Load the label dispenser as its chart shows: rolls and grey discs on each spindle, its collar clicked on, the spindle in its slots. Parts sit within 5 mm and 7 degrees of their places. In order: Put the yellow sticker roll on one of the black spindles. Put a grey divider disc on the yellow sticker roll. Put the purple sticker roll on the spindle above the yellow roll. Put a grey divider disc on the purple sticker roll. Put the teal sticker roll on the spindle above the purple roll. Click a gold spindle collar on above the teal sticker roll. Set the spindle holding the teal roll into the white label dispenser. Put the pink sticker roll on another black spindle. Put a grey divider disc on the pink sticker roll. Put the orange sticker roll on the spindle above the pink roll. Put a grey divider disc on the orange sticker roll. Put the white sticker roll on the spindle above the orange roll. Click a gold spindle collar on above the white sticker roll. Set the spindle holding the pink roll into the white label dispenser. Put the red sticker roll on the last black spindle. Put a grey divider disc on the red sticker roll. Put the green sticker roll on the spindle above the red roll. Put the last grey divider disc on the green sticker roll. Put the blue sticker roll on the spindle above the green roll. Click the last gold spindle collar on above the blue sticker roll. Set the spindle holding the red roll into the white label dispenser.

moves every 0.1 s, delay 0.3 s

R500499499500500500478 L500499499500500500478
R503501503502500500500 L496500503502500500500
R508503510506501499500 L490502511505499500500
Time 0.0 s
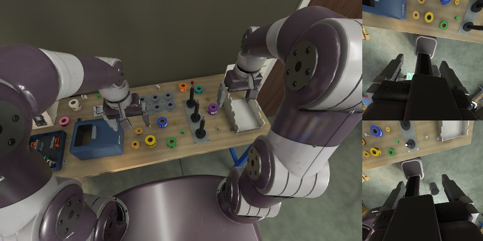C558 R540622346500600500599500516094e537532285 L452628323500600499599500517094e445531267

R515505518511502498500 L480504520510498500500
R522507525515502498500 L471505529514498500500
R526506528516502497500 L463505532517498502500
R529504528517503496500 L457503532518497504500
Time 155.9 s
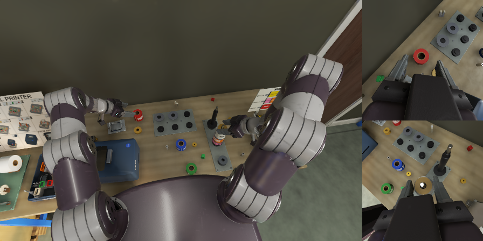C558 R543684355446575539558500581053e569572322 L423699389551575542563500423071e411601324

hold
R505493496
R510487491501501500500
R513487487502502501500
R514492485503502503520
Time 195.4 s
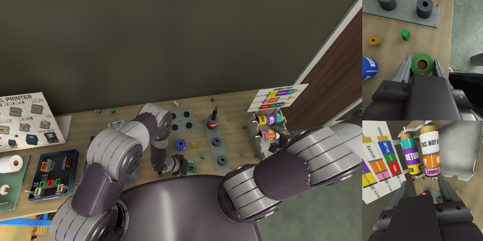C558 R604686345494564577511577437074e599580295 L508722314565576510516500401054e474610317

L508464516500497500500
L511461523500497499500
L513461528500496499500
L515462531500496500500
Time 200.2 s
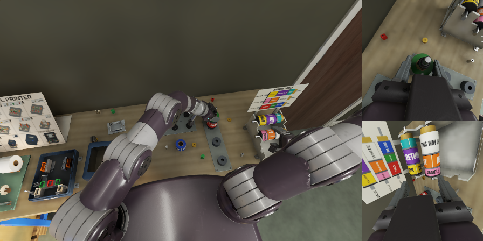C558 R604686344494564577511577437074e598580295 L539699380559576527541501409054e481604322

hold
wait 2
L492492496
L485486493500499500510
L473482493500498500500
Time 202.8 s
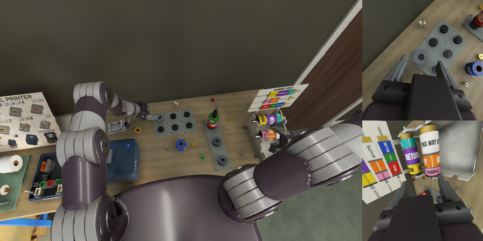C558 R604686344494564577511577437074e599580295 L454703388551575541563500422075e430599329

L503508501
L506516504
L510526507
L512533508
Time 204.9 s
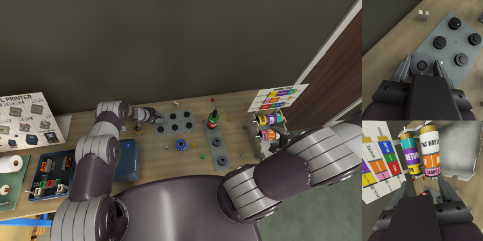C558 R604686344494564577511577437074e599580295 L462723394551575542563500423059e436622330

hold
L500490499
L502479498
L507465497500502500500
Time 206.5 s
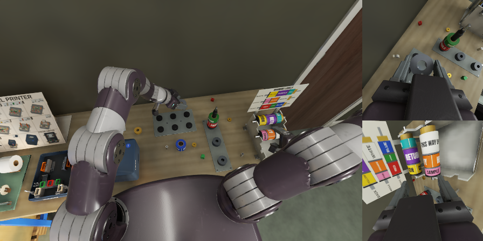C558 R604686344494564577511577437074e599580295 L497679388556576534552501414059e455582325

L552491489500504500500
L550497490500504500500
L545502491500504499500
L534504493
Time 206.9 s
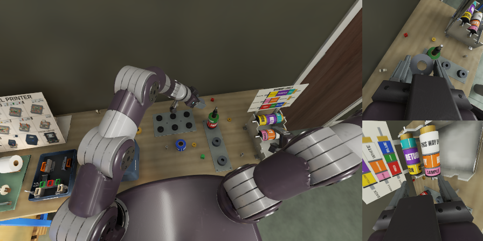C558 R604686344494564577511577437074e599580295 L520673384558576530546500411059e467579321

L522504495500502499500
L509501497
L501499498
hold
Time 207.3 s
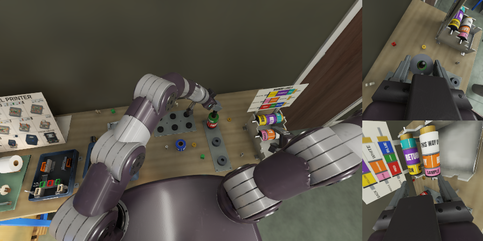C558 R604686344494564577511577437074e598580295 L537674381559576528542500409059e477584319

hold
L499508499502500498500
L498517499503500495500
L498520499503500493500
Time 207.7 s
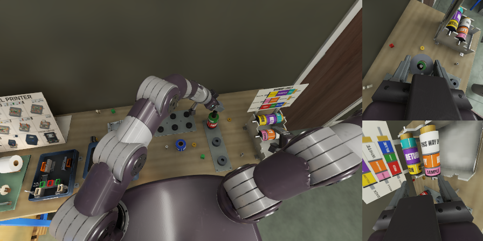C558 R604686344494564577511577437074e598580295 L540675380560576527541500409059e479585319

L498518499503500493500
L497515498503500496500
L497510498
L498507498
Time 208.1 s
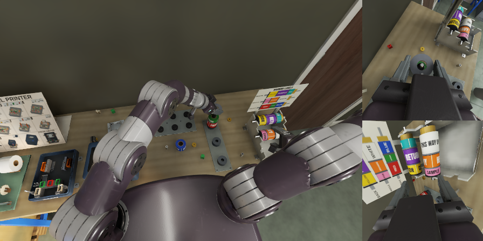C558 R604686344494564577511577437074e598580295 L539682380565570529541500409059e478590320

L499505498
L501503499
L502502500
L501504500498500504500
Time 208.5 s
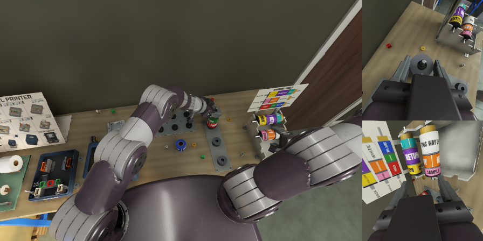C558 R604686344494564577511577437074e598580295 L539687380567568530541501409059e478595321

L499505498496499507500
L498502499498499505500
hold
L499499499
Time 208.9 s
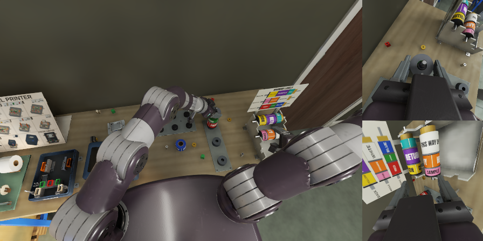C558 R604686344494564577511577437074e598580295 L540689381565570529541500409059e479597321

L499499498500500500500
hold
L499499499
L499504499499500501500
L499511498499500502500
L499515498499500502500
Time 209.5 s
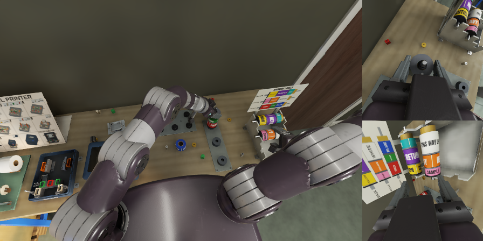C558 R604686344494564577511577437074e598580295 L539690380562574528541500409059e480597321

L499514498499500502500
L499511498
L499509498500500500510
L499504499500500500500
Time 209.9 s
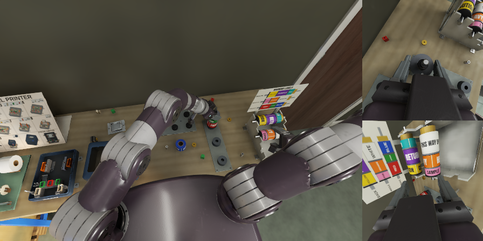C558 R604686344494564577511577437074e598580295 L539695380560576527541500409059e480601321

hold
hold
hold
hold
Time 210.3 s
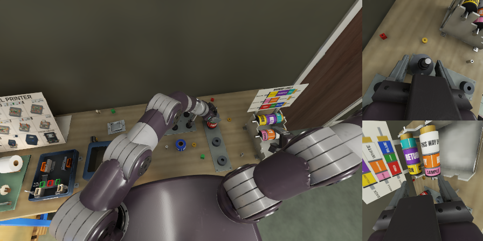C558 R604686344494564577511577437074e598580295 L539698380559576526541500409069e481605322

R489498499499496500497 L492492495
R478497498498492499500 L484485492
R466497497497488498500 L473479490
R456498496495485497500 L462476489
R450499495494483497500 L453476488
R448500494493483497500 L449479489
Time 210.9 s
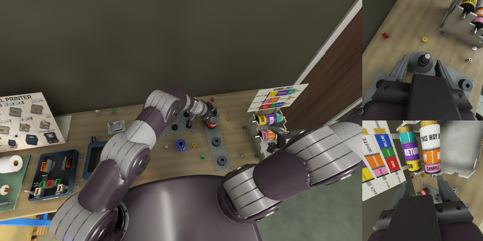C558 R599686344490565575515575436071e597579296 L536695379559576527541500409069e479600322

R448502494493484496500 L448481490
R447504494493485494500 L448483490
R446505494492485493500 L448484490
R447505494492486492500 L447484490
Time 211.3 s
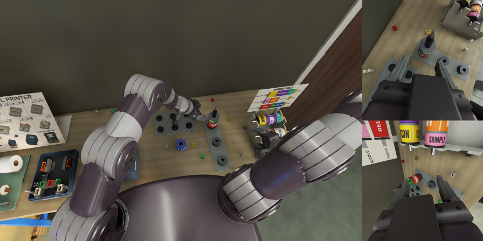C558 R579686343477573565534568436071e590574303 L518685375559576527542500409069e469584322

R447505494494488490500 L447483490
R448506494495490488500 L447484490
R450507495497492486500 L447485490
R450507496499492485500 L446485491
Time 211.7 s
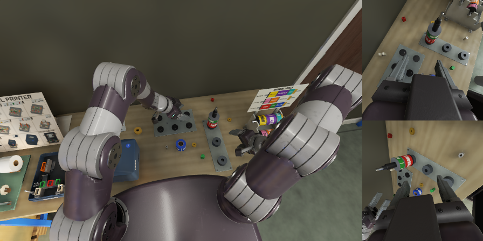C558 R556688341472582550555556438071e575571314 L495678371559576527542500409069e454574320

R452507497500493484500 L446485491
R453507497502494483500e411506501 L447485491500500501500e481494494
R455506498504494483500 L447485491
R457506500506495483500 L446485491
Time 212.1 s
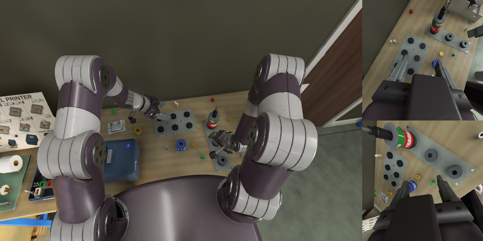C558 R533691339484589542573540444071e544571323 L473672367559576527541500409069e440567317

R459506501507495483500 L447486491
R461506500507495484500 L447488492
R463508502508494485500 L449490492
R466509503509494486500 L453492492
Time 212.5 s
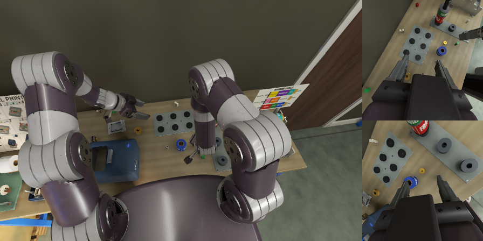C558 R513695338503589546585522453071e507574319 L450665364559576527542500409069e426562312

R475508502507496488500 L465495494
R483506501505497492500 L478497496
R493503501 L490498498
R500500500501500499500
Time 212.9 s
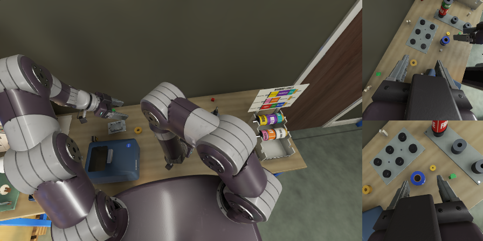C558 R498698339517581556592507461071e483583308 L430661361559576527542500409069e414562307

R502499500500500500500
hold
hold
hold
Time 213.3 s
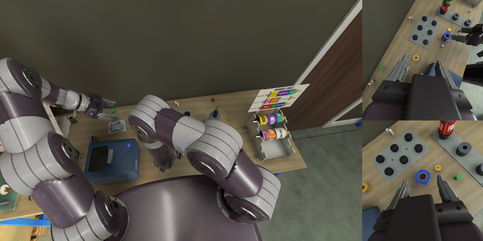C558 R492700340524575561593500464071e477587304 L422660360559576527541500409069e411562306

hold
R502500499 L502499499
R503500499 L504498500
hold
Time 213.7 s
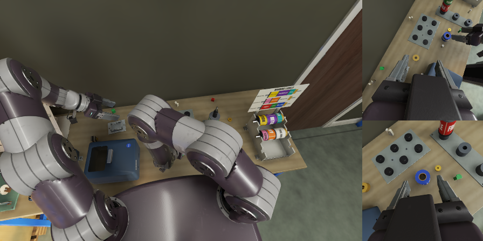C558 R491700340523576561594500465071e477587304 L422660360559576527541500409069e411562306

hold
hold
R500508503
R500517508
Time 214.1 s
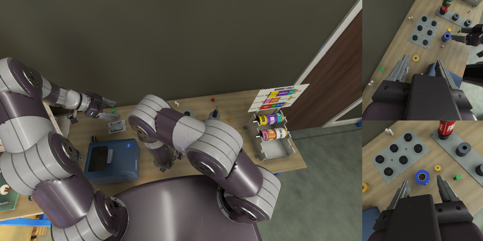C558 R492700340523576561593500465071e477587305 L422660360559576527541500409069e411562306

R502526512
R504531514
R504528512
R504522509
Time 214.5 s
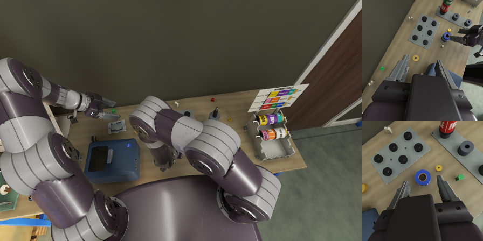C558 R492704342523575561593500465071e477591307 L422660360559576527541500409069e411562306

R504516507 L501499498
R503512505
R502506502
hold
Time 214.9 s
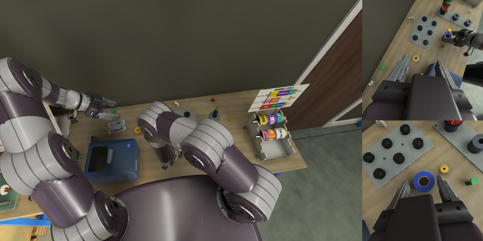C558 R493717347524575561593500464071e478604312 L422660360559576527541500409069e411562306

hold
R501499499500500500479
hold
hold
